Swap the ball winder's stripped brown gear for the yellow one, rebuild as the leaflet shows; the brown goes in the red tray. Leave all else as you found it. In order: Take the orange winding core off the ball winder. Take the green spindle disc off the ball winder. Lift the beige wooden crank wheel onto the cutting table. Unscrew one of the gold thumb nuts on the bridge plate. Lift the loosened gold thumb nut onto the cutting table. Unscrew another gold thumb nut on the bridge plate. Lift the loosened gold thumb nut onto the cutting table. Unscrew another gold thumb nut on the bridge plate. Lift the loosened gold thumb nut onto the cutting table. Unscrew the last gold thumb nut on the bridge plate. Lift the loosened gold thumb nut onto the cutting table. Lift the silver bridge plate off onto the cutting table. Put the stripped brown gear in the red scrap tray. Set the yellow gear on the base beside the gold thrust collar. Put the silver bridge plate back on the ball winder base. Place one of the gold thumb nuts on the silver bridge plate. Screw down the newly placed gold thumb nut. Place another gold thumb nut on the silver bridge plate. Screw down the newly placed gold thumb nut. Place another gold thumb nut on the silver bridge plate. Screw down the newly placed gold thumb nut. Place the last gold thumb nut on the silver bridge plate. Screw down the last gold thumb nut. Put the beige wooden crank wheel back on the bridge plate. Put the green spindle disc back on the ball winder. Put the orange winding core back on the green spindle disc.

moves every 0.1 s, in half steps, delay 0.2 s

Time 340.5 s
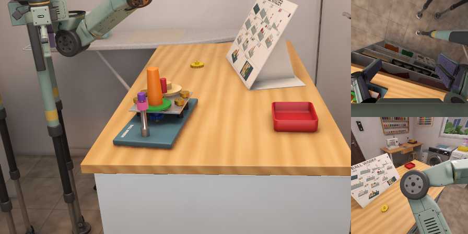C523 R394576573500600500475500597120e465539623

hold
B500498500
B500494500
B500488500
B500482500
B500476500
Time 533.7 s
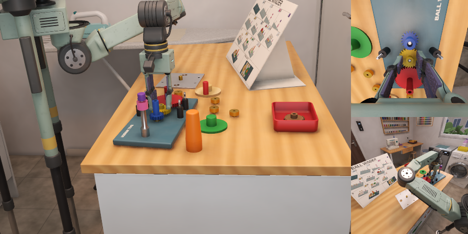C523 R484604519500600500403500526032e492554609

R500472500
R500446503500490500494
R500422506500474500500
R505424528500462500500
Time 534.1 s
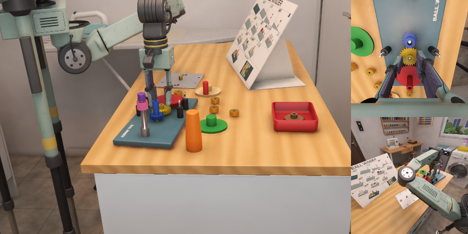C523 R484600519500600500403500526032e492553609

R511452564500454500500
R517482594500450500500
R518506602502452501500
R516518604502452501500
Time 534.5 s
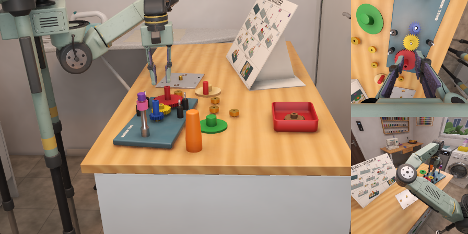C523 R486587529500600499400500496026e486545615

R517522607502450501500
R518522608502450501500
R516522604500452500500
R516522604500450500500
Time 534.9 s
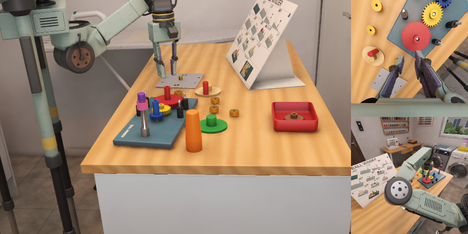C523 R490591551500600500408500460026e477545637

R516520604502452501500
R518522605502452501500
R518522605503450500500e431520562
R516520604503450500500e430518553
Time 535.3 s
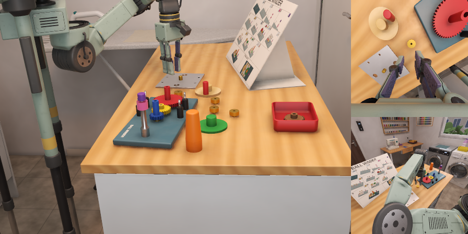C523 R494595574500600499428499430026e463548655

R516520601502452501500
R514530591502454501500
R511546567501460498500
R507550538501474498500
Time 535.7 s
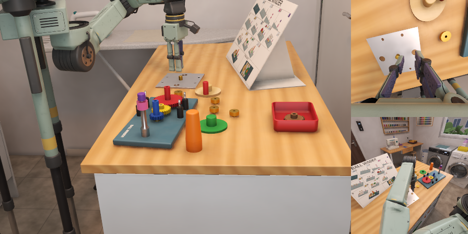C523 R497600596499600499459499409026e447553668

R503540515
R500526503
R500516500
R501508498500498500500
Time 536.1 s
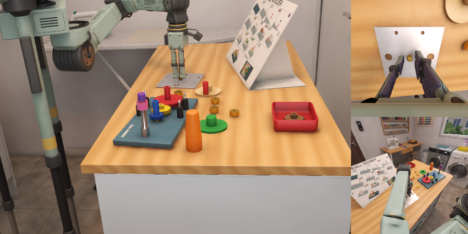C523 R498609603500600500473500404026e441556672

hold
R500500500500500500500
hold
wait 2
R500502500
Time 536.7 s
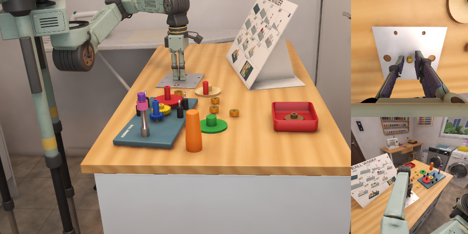C523 R499611603500600500474500403026e441557672

R499504502500500500474
hold
hold
hold
hold
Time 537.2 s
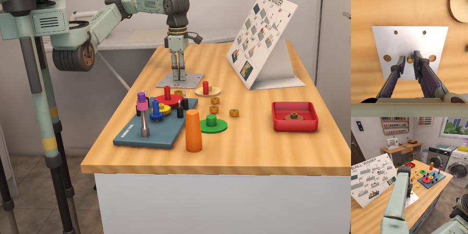C523 R498611603500600500474500403017e441557673

hold
hold
hold
R498498499
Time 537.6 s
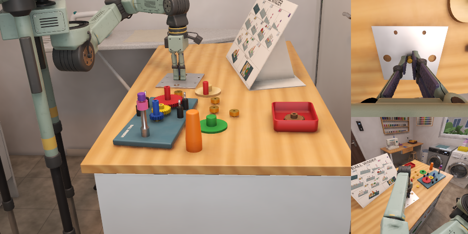C523 R498611603500600500474500403012e441557673

R500482497
R499464492
R496452465
R489448436
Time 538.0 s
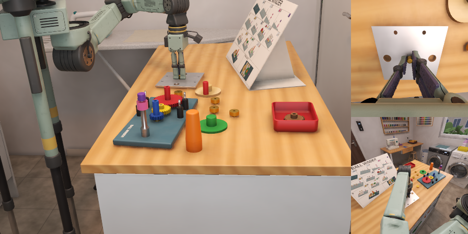C523 R498609603500600500474500403012e441557672

R488446416
R486450409e562474456
R484454408e572490453
R484456405e569484444
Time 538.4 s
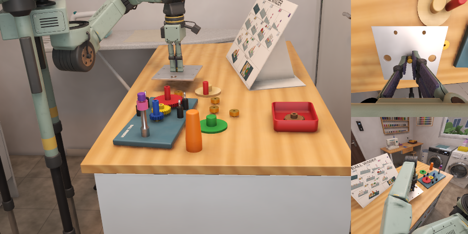C523 R496598589500600500474500403012e447549666

R484462402e574492435
R484470402e570490431
R485476398e572492422
R484482396e568496418
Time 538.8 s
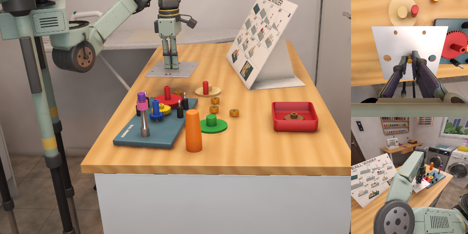C523 R492590568500600500474500403012e462546654

R482484395e561492410
R484484399e558500408
R484484399e551498404
R484490399e537492405
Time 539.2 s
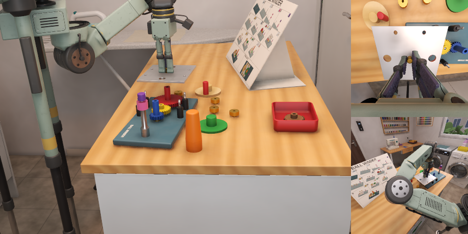C523 R489586546500600501474500403012e477544636

R486504412498498499500e536510415
R489520433e533526434
R494528461
R499526483
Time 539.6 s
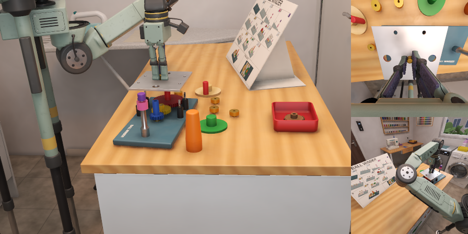C523 R485586526500600500475500403012e486544616

R500516497
R499508502
hold
hold
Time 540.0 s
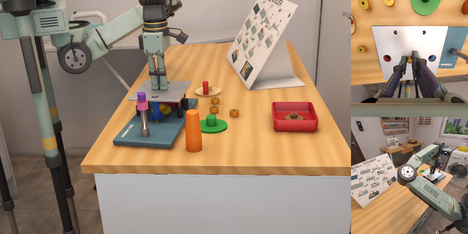C523 R485591522500600500475500403012e489548611

R502498501
hold
R500498500
hold
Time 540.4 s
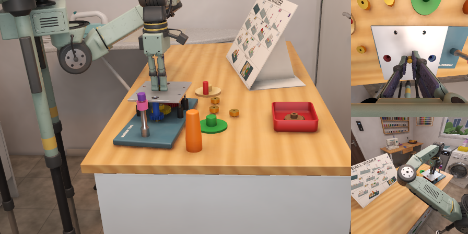C523 R485592523500600500475500403012e489548611

hold
R500500500500502500500
R499500502
R499504502
R500506500
R500508500
R500508500
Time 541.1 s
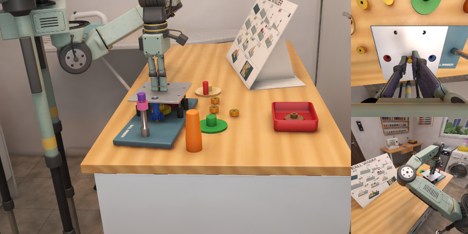C523 R485592523500600500474500403012e489548611

R500508500
R500508500
R500508500
R500508500
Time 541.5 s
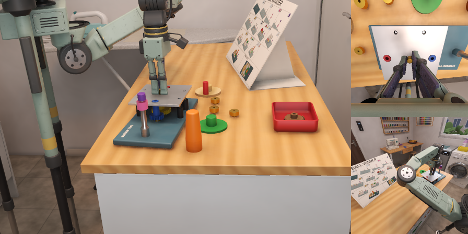C523 R485595523500600500474500403012e489549612

R500508500
R500508500
R499508502
R499508502
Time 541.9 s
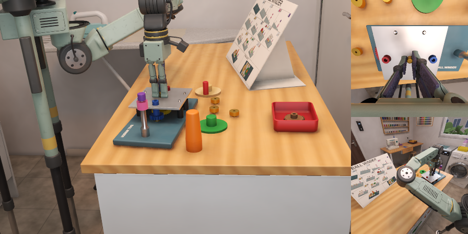C523 R485597523500600500474500403012e490550612

R500508500
R500506500
R500502500
hold
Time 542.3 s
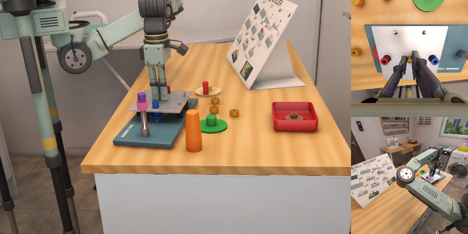C523 R485599523500600500474500403012e490551612

hold
R500500500
R500502500500500500514
hold
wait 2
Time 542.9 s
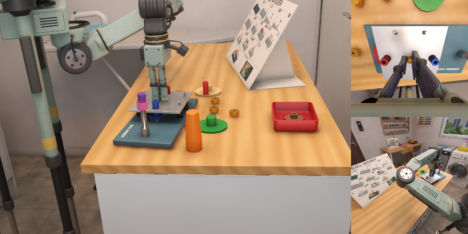C523 R485599523500600500474500403013e490551612

R500498500
hold
R500496500
R500482500
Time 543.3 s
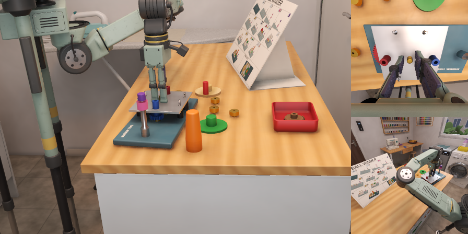C523 R485599523500600500474500403026e490551612

R502462504500498500512
R506448526500490500500
R514446554500478500500e479484546
R520470581500472500500
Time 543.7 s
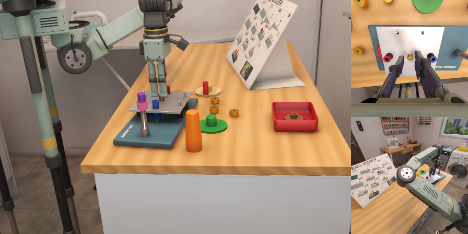C523 R485594524500600500475500403027e489549612

R524500597502470501500
R526518604502468501500
R528524603502468501500
R525540593502468501500
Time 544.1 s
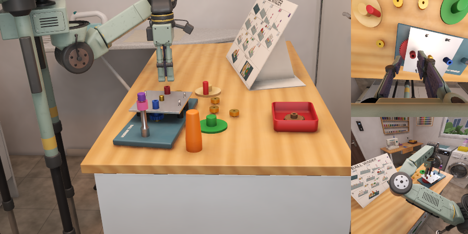C523 R490589542500600500496500400038e484548627

R520558581503470500500e464534572
R516572564501472498500e472540557
R512574544500476500500
R506556521500486500500
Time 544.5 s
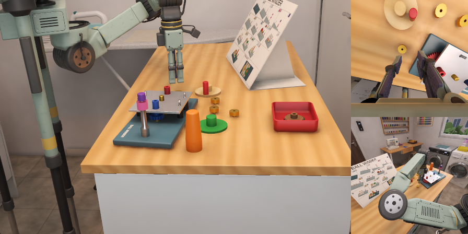C523 R495600561500600500519500402038e475554645

R502538507
R500522500
R500514500
hold
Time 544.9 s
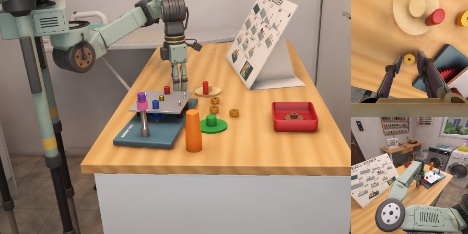C523 R496611565500600500528500404038e472560652

R500502500
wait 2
R500502500
R500502500500500500481
R500502500
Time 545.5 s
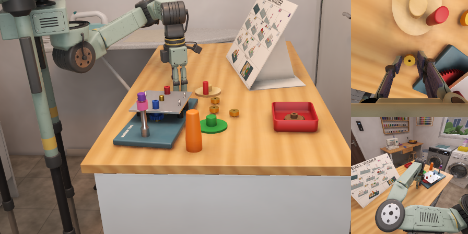C523 R496612565500600500528500404038e473561652

hold
hold
hold
hold
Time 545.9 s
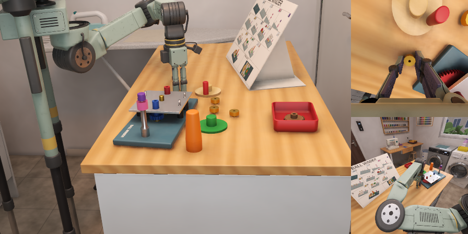C523 R496612565500600500528500404026e473561652

R500500500500500500492
hold
R500498500500498500500
R498484499500492500500
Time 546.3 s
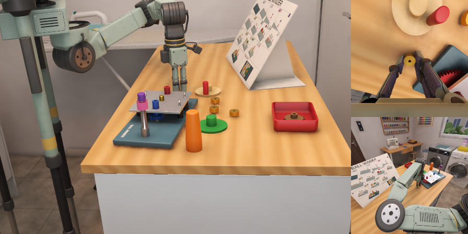C523 R496612565500600500528500404026e473561652

R497466495500486500500
R486446483500480500500
R473436467502476501500
R462434449502474501500
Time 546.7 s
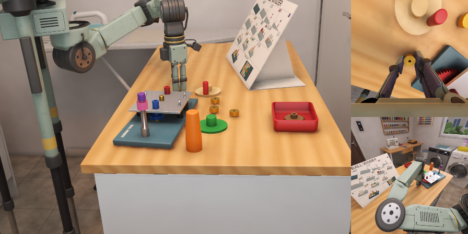C523 R496609564500600500533500406026e472558651

R456440438500474500500e515450449
R451446434500474500500e530476444
R450450433500474500500e532482438
R448462429499474502500e536488431
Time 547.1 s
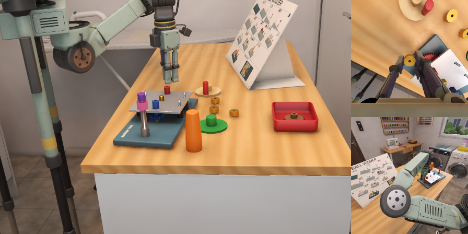C523 R488595555500600500550500414026e474547643

R448480429499476502500e530486431
R454506437499476502500e533504436
R465526454500476500500e528512455
R483530477499484502500e515512479
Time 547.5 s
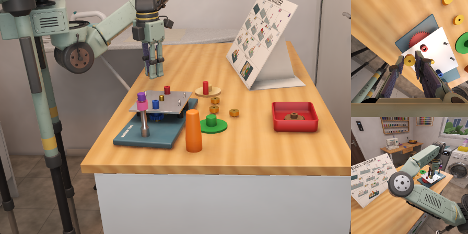C523 R477587540500600500566500425026e480543628

R495522493e505508497
R500514500e503506503
R500510500e502504501
Re500502500
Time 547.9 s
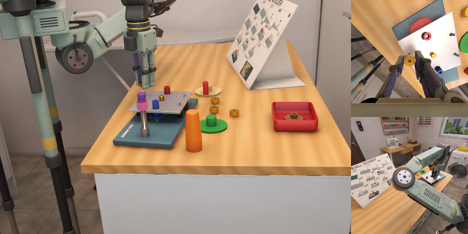C523 R472592534499600500574501433026e484545622

hold
hold
R500500500
hold
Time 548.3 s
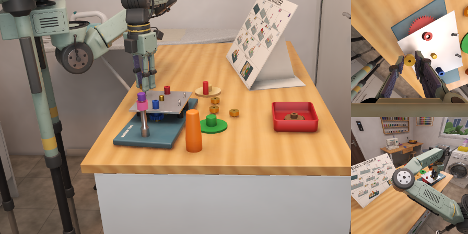C523 R472594533499600500574501433026e484546622

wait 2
R500502503
R500504503
R500506500
R500508500
R500510500
R500510500
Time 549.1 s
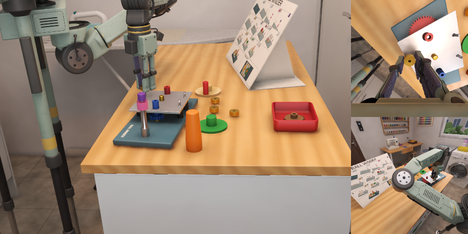C523 R472595534499600500574501433026e485546623

R500508500
R500508500
R500508500
R500506500
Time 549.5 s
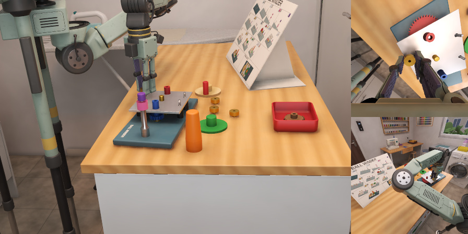C523 R472597534499600500574501433026e485547623

R500502500501500498500
hold
hold
R500502500500548500500
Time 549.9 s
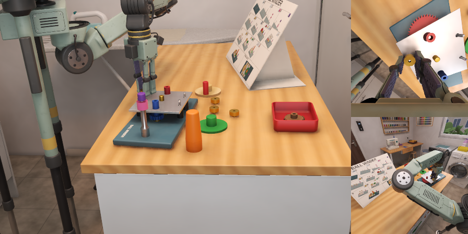C523 R472598534500600500574500433026e485547623

R500502500500598500500e532558488
R500502500500620500500
R500502500500618500500e516534490
R500502500500618500500e504510498
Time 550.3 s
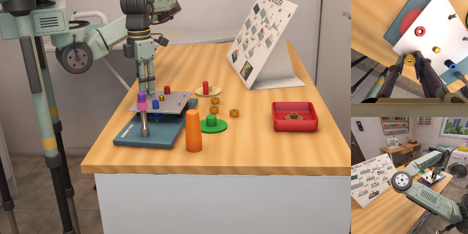C523 R472598534500600500536500407026e488552621

R500502500500620500500e503508500
R500502500500622500500e500500500
R500502500502620501500e497494503
R500502500500618500500e501506498
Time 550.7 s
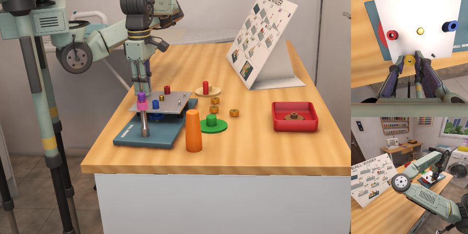C523 R473598534500600500450500413026e490557620

R499502502500618500500e502506501
R499502502500620500500e500500500
R499502502502620501500e501502498
R499502502502622501500e500500500
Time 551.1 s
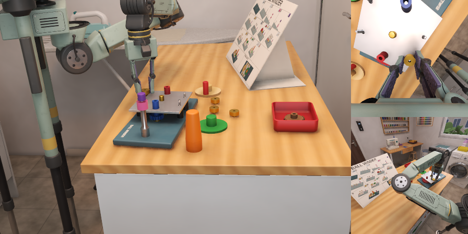C523 R473598534500600500402500482026e490557620

R499502502500620500500e497494500
R499502502500620500500e500500500
R499502502500620500500e500500497
R499502502500622500500e501504498
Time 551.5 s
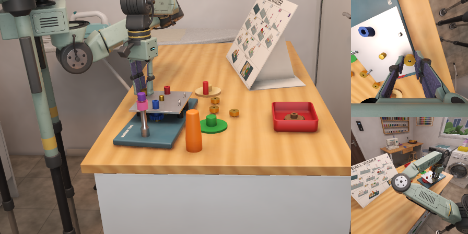C523 R472598534500600500424500565026e490557620

R499502502501620498500e504508495
R499502502501618498500e500500500
R500502503500620500500e496494502
R500502503502618501500e500500500
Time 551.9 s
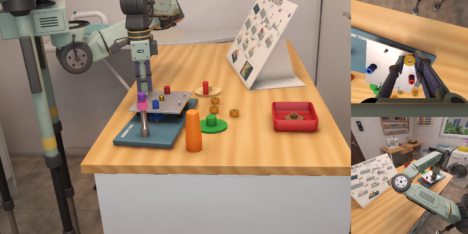C523 R472598533500600500504500600026e491558620

R502502501502618501500e500500500
R502502501500618500500e501504498
R502502501500614500510e501504498
R502502501500570500507
